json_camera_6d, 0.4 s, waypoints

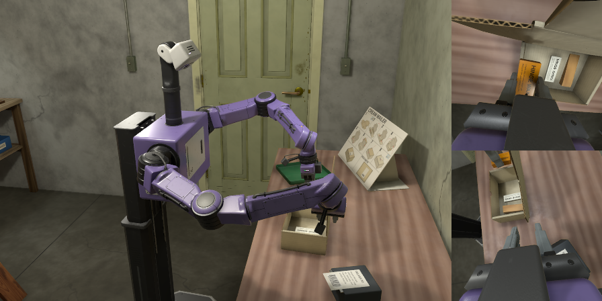R 316 205 1332, 17 47 87, 96 10 -25, 35. L 330 155 1656, 16 93 34, -30 37 -88, 39. Base. Camera 1736, -3 -93 -38
{"right": {"position": [0.316, 0.205, 1.332], "rotation": [0.203, -0.878, 0.434, 0.963, 0.100, -0.249], "gripper": 0.035}, "left": {"position": [0.330, 0.155, 1.656], "rotation": [0.941, -0.040, -0.336, -0.298, 0.374, -0.878], "gripper": 0.039}, "base": [0.000, 0.000, 0.000]}

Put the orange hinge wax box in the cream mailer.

{"right": {"position": [0.317, 0.205, 1.333], "rotation": [0.203, -0.878, 0.434, 0.963, 0.100, -0.248], "gripper": 0.035}, "left": {"position": [0.324, 0.232, 1.656], "rotation": [0.915, -0.015, -0.403, -0.371, 0.362, -0.855], "gripper": 0.034}, "base": [0.000, 0.000, 0.000]}
